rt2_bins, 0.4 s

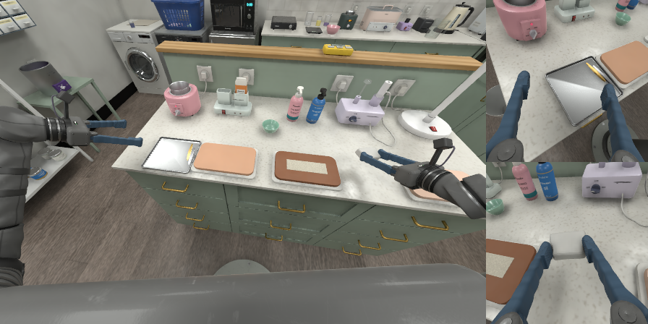R 449 -485 89, 87 12 -47, 14 -99 1, 53. L 556 382 137, 56 -60 -57, -73 -68 0, 124. Camera 95 -3 530, 62 -3 -79, -4 -100 0

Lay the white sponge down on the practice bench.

0 126 120 101 128 126 101 146 128 128 128 128 128 128 0
